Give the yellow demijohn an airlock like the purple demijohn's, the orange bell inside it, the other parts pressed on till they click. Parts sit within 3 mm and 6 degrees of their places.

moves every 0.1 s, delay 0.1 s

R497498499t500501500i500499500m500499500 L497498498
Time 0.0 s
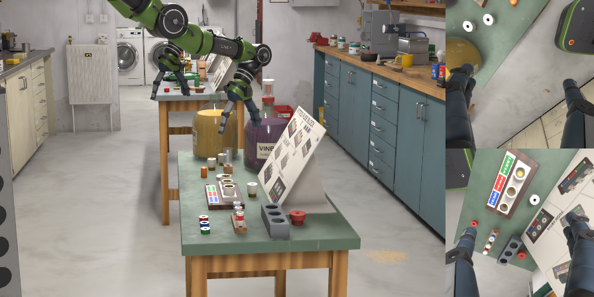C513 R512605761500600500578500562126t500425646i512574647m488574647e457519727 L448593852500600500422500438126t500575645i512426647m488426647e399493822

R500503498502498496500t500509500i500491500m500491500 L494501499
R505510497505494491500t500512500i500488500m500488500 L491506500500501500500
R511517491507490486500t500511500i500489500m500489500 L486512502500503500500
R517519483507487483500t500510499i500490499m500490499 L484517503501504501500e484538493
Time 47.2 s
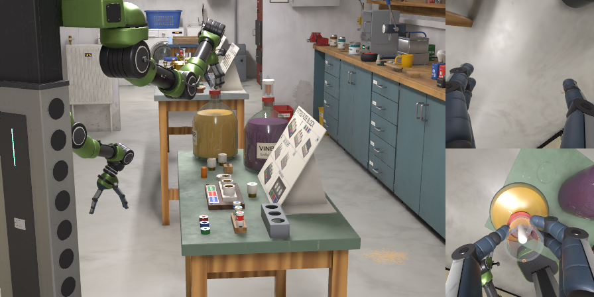C513 R489592907519598509563495422028t500479643i512523646m488524646e460579819 L377720898500600500414500450126t500575645i512426647m488426647e354628838

hold
R500498498t500523490i500480493m500479493
R499499498t500508497i500493498m500493498
R499498498t500499500i500501500m500501500
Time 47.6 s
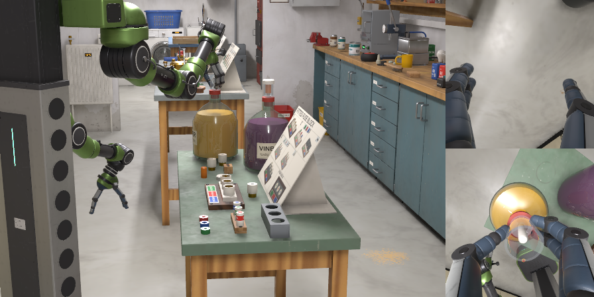C513 R489592907519598509563495422028t500479643i512524646m488524646e460579819 L377720898500600500414500450126t500575645i512426647m488426647e354628838

R499496498t500498500i500502500m500502500
R500489499t500497500i500503500m500503500
R500478499t500497500i500503500m500504500
R500465499t500491501i500508500m500509500
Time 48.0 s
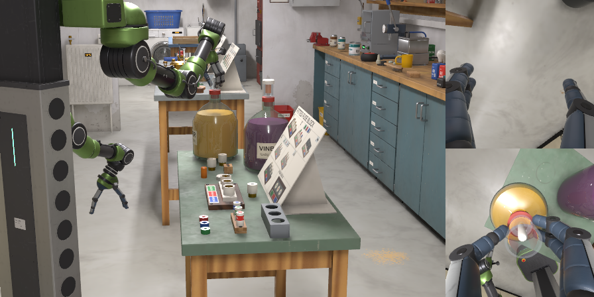C513 R489590907519598509563495422035t500475643i512527646m488527647e460579820 L377720898500600500414500450126t500575645i512426647m488426647e354628838

R497458496i500507500m500507500
R486464486499503502500t500493502
R474478473498506504500t500496501
R469500462498510506500
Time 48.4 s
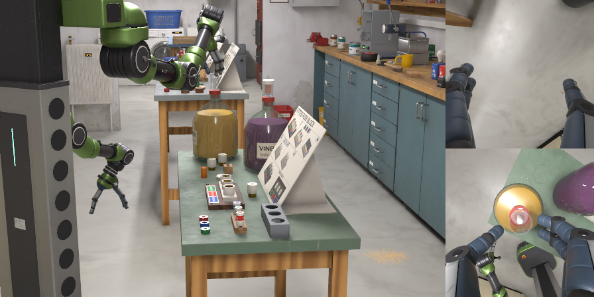C513 R487577905518598508561495421050t500467645i512533646m488534646e460572822 L377720898500600500414500450126t500575645i512426647m488426647e354628838

R471520457498513506500
R482538456498514505500
R493547457498515505500
R503551457498514504500
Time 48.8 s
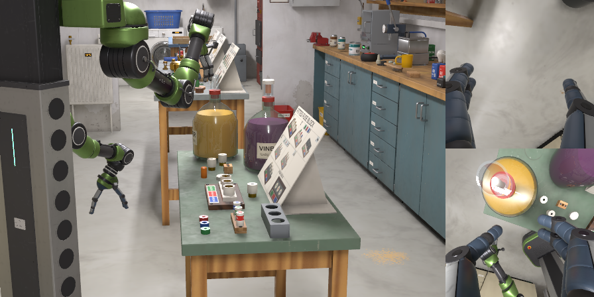C513 R478584891513599505549498413052t500465645i512534646m488534646e457587817 L377720898500600500414500450126t500575645i512426647m488426647e354628838

R508550457499513504500
R509548456499511503500
R509547454499510503500
R508545452499509503500
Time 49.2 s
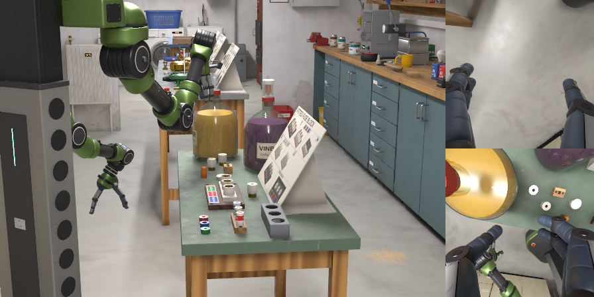C513 R481604874509600502534499406052t500465645i512534646m488534646e456609802 L377720898500600500414500450126t500575645i512426647m488426647e354628838

R507543451499508503500
R504541449499508503500
R502540448499507502500
R500539447499507502500
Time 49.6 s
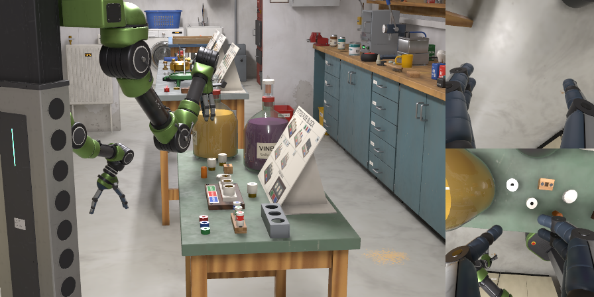C513 R483617859506600501526499403052t500465645i512534646m488534646e454620790 L377720898500600500414500450126t500575645i512426647m488426647e354628838

R499538447500506502500
R496537447500505502500
R495535448500505502500
R494532452499504502500
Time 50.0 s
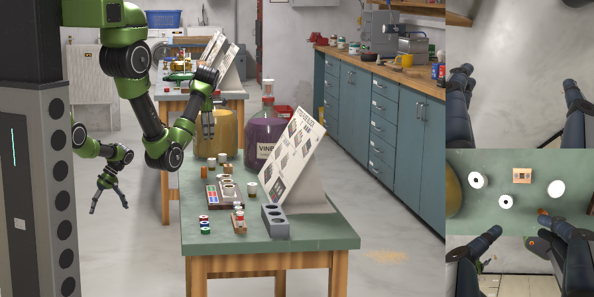C513 R482630841504600501519500402052t500465645i512534646m488534646e449632773 L377720898500600500414500450126t500575645i512426647m488426647e354628838

R494529460499504503500
R495525471
R496520482500502502500
R498513491
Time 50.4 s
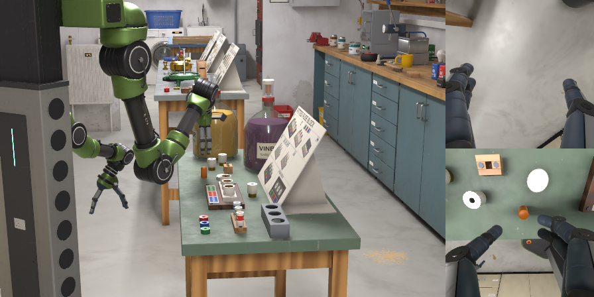C513 R480640827501600500515500401052t500465645i512534646m488534646e441638758 L377720898500600500414500450126t500575645i512426647m488426647e354628838

hold
hold
hold
R499508500t500504500i500496500m500496500
R499517500t500505500i500495500m500495500
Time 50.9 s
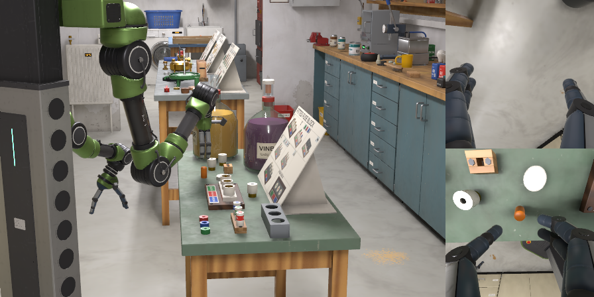C513 R480643826500600500514500401052t500465645i512534646m488534646e439639755 L377720898500600500414500450126t500575645i512426647m488426647e354628838

R499527500499500500500
R499531500t500505500i500495500m500495500
R499529500i500497500m500497500
R499523499t500512497i500491498m500490498
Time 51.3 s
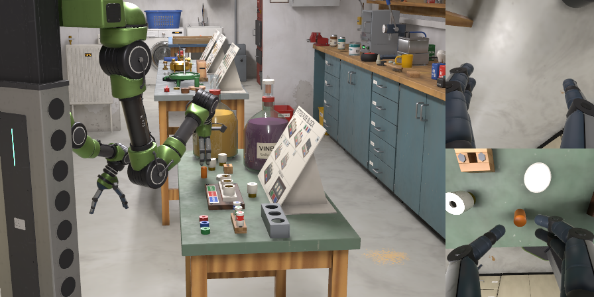C513 R480651826500600499514499401042t500470645i512529646m488529647e437640752 L377720898500600500414500450126t500575645i512426647m488426647e354628838

R499513499t500503500i500498500m500497500
Rt500499500m500500501
R500501500t500495502i500503501m500503501
hold
